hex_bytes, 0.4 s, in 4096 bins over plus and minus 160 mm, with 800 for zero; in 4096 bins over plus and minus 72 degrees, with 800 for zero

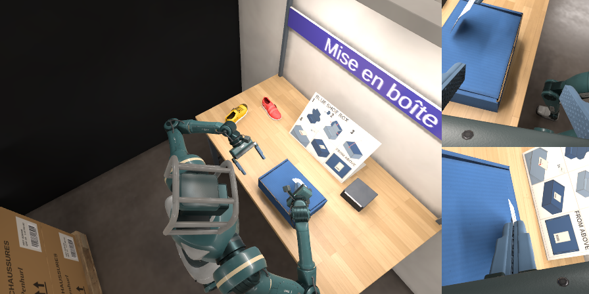R 245 1136 467, 16 57 80, 60 -70 38, 0. L 47 1089 562, 51 61 -60, -79 6 -62, 110. Base. Camera 1352, -8 85 52, 100 10 0

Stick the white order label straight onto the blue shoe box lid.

7D675685C800800800FFC80080080080080080000F800800800
